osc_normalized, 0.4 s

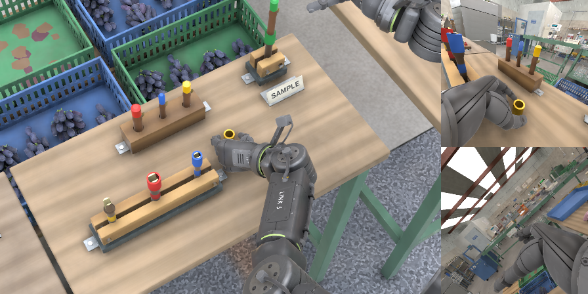R 520 -189 450, 73 68 -5, 68 -73 1, 81, tips 13 -10 103, 18 89 104, 3 90 105, -11 90 102, -24 88 86. L 590 -106 23, 55 -51 -66, -68 -73 0, 21, tips 13 -16 105, 13 -62 105, 5 -36 62, -8 -34 55, -18 -33 50. Camera 149 473 1238, 31 -39 -87, -76 -65 2

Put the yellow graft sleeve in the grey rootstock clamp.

[0.000, 0.000, 0.000, 0.000, 0.000, 0.000, -1.00, 0.000, 0.000, 0.000, 0.000, 0.000, 0.000, 0.000, 0.000, 0.000, 0.000, 0.000, 0.000, 0.000, 0.000, 0.000, 0.002, -0.001, -0.001, 0.000, 0.000, 0.000, 0.59, -0.001, -0.032, 0.000, 0.000, 0.030, 0.000, 0.000, 0.000, 0.000, 0.000, 0.000, 0.000, 0.000, 0.000, 0.000]
